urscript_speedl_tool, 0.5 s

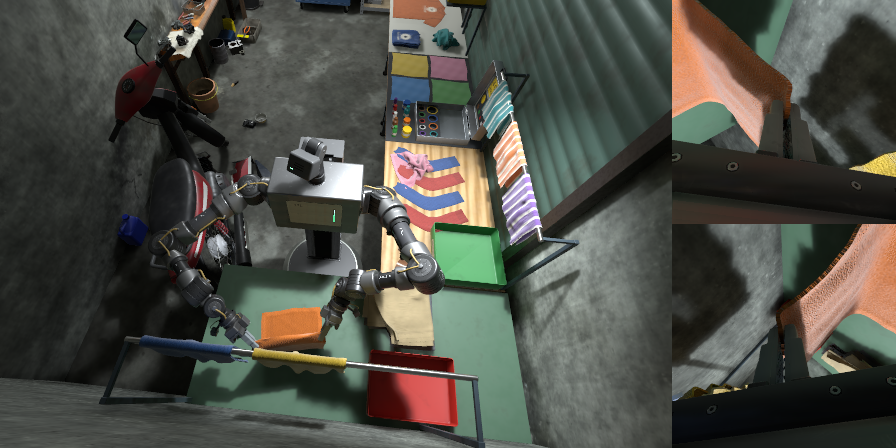R -271 1241 171, 65 53 -55, -8 76 65, 4. L -30 1241 201, -45 55 -70, 7 -76 -65, 5. Base. Camera 2278, 2 88 48, 100 -2 0

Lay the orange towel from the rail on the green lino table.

speedl(in_tool([0.056, 0.005, 0.078, 0.05, -0.01, -0.03]), a=5) # right
rq_move(252) # right
speedl(in_tool([0.051, -0.005, 0.082, -0.05, 0.01, 0.04]), a=5) # left
rq_move(255) # left
set_base([0.000, 0.000, 0.000])
